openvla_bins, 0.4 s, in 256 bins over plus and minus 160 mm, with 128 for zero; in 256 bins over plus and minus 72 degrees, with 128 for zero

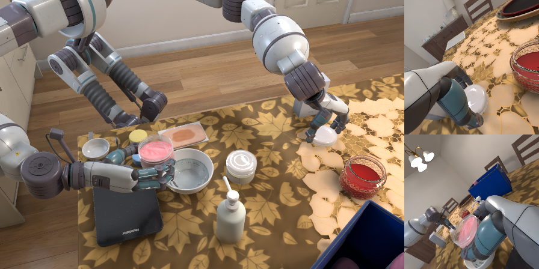R -115 55 789, 66 -33 68, 74 46 -50, 77, tips 21 8 153, 29 104 155, 5 105 155. L 387 -6 1015, 2 70 71, -91 31 -28, 85, tips 22 -5 153, 29 -110 154, 6 -110 154. Camera 768, -1 -71 -71

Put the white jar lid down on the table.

75 173 138 128 128 128 132 128 128 128 128 128 128 128 128 128 128 128 128 128 128 128 150 128 127 128 128 128 128 128 128 128
